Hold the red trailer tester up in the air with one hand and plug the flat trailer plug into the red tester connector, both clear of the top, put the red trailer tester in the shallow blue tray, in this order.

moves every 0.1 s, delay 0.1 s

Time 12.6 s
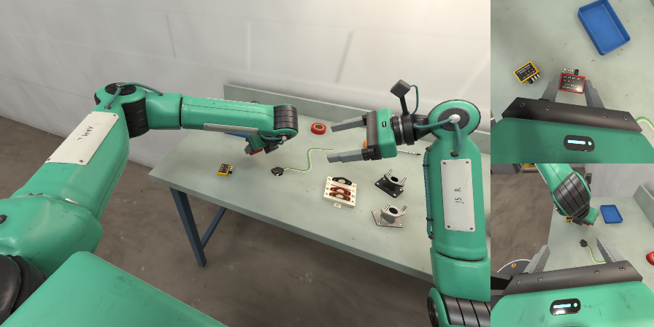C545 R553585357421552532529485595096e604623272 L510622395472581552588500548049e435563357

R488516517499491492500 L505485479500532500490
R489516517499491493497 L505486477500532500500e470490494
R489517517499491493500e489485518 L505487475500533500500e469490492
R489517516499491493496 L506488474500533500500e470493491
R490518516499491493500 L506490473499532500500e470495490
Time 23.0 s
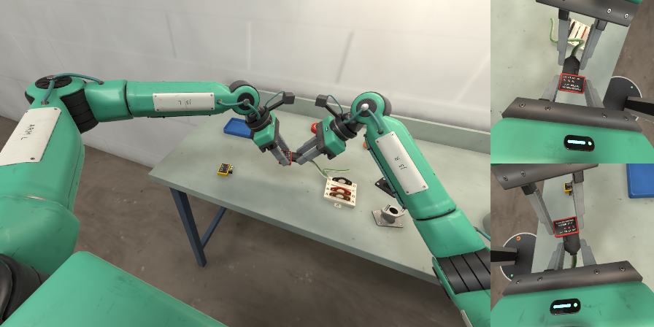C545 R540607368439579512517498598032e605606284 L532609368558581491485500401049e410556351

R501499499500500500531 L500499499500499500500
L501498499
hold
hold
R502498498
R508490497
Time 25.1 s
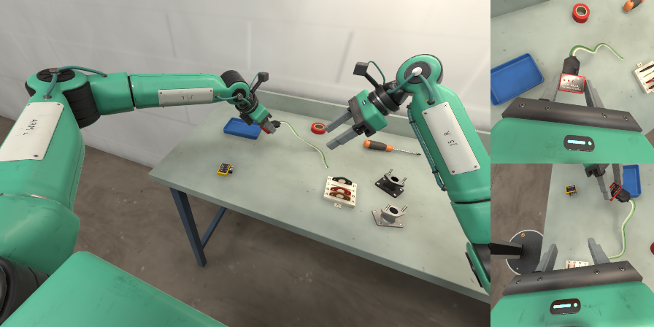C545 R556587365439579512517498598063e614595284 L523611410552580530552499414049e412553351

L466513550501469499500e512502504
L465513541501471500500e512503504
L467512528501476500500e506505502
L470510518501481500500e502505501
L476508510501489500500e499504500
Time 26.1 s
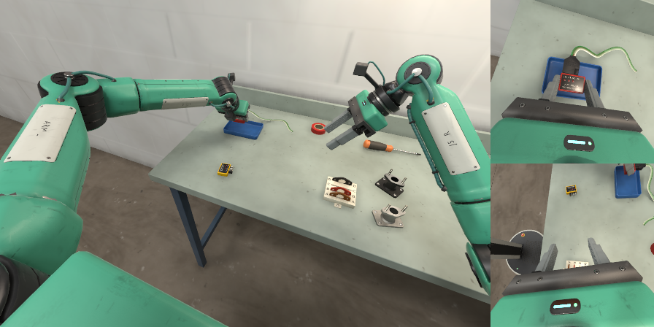C545 R556588365439579512517499599063e614596284 L497622441523579557594498465049e414555352

L503506496
L505515494
L505521494
L503521495501500500500
L502519497
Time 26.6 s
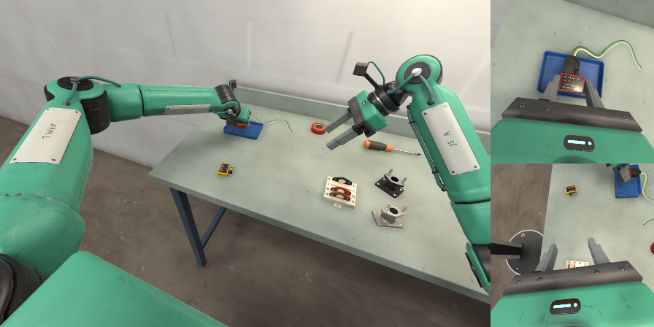C545 R556588365439579512517499599063e614596284 L499629440523579557594498465049e415558352

L502516498
L501510499
L500508498
hold
hold
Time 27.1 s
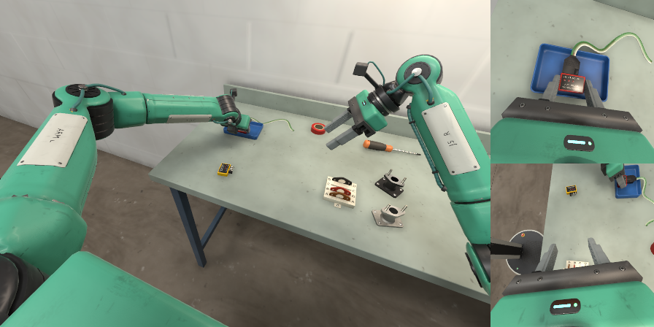C545 R556588365439579512517498599063e614596284 L499635440524577559594498465049e416562353

hold
L500503498498499501510
L500503497498499501507
L500502497
hold
L499494496
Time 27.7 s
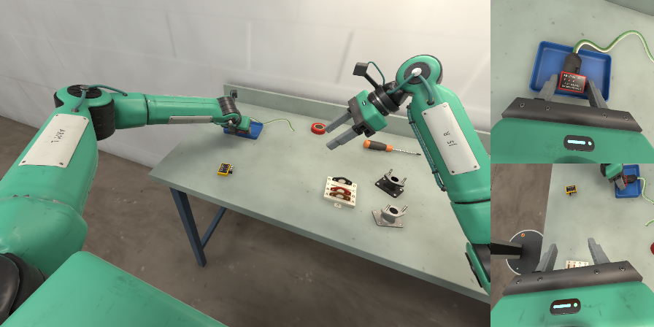C545 R556588365439579512517499599063e614596284 L499636439523578558594499465059e416562353

L497487491
Re499499501 L495478486e489487497
L493469481e484483494
L493464479e481483492
L493464479e484485493
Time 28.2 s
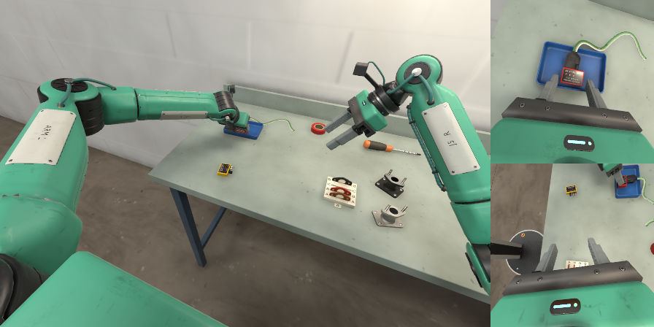C545 R556588365439579512517499599063e614596284 L498630436523578558594499465056e411557351

L494468482499500500534
L495474485
L497483489
hold
L501497498
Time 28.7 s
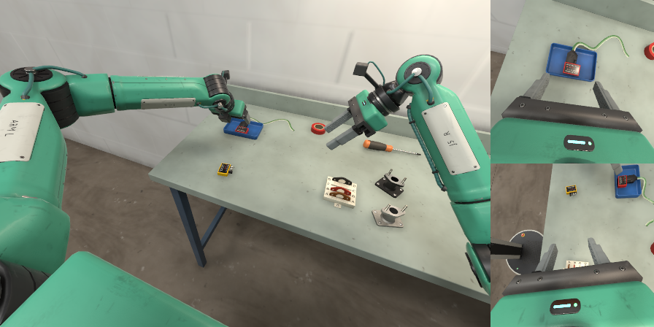C545 R556588365439579512517499599063e614596284 L494614427523579558594498465090e403551347

hold
hold
hold
hold
L500499499
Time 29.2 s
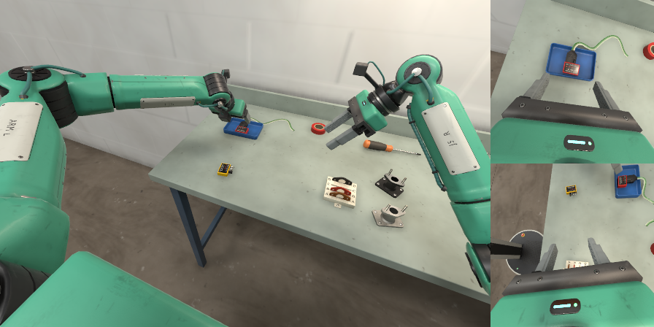C545 R556588365439579512517499599063e614596284 L494613426523579557594498465090e403551347

hold
hold
hold
hold
hold
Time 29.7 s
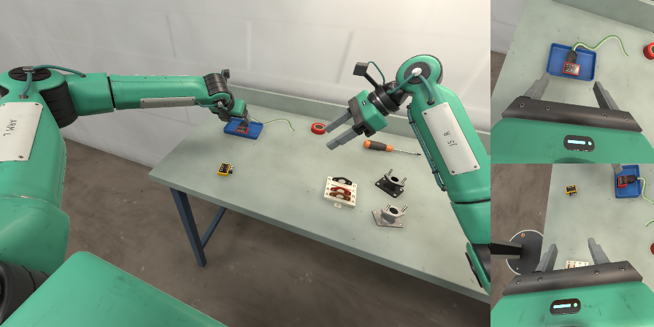C545 R556588365439579512517499599063e614596284 L494613426523579557594498465090e403551347

done
